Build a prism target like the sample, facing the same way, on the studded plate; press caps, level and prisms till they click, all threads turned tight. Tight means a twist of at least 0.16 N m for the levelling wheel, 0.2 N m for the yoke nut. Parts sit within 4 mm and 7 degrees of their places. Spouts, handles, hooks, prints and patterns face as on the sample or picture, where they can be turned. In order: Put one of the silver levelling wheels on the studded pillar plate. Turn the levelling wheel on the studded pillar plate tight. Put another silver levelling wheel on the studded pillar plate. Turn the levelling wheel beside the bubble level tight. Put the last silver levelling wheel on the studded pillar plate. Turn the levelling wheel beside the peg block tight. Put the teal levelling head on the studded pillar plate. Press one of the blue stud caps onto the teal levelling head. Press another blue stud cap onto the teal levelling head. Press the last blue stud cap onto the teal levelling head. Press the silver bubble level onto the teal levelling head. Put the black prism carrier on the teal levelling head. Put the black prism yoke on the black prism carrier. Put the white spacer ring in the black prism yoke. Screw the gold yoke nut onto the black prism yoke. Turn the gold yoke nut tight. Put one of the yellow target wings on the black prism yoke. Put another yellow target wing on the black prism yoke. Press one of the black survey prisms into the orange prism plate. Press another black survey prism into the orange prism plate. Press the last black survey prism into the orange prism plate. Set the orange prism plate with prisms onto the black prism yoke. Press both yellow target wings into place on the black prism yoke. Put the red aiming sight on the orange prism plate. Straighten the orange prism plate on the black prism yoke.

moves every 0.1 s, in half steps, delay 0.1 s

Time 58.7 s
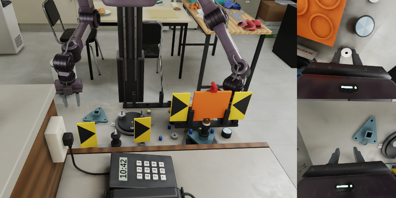C536 R419667465500600500599500516044e430594553 L597691466500600500590500544032e583585533

hold
L499494502
L494474501
L486454501500498500500
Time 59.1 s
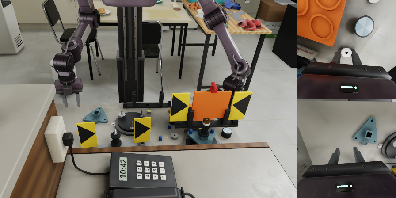C536 R419667464500600500599500516044e430594553 L597690467500600500590500544031e583585533

L455446503500492500500
L423446504498486500500
L406452504498480500500
R496498501 L400460504500478500500
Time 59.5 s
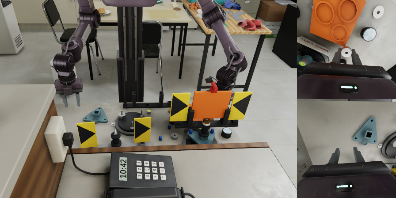C536 R419667465500600500599500516044e430594553 L588680467500600499587500549031e582585540

L398468504500478500500
L396472505498476500500
L396474505499474502500
R499500502 L397476507499474502500
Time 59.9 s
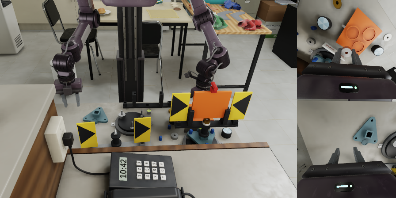C536 R419667464500600500599500516044e430594552 L562672467500600498575501566031e572590545

L395478507500474500500
L395480507500474500500
L394482505500474500500
L397484507500474502500
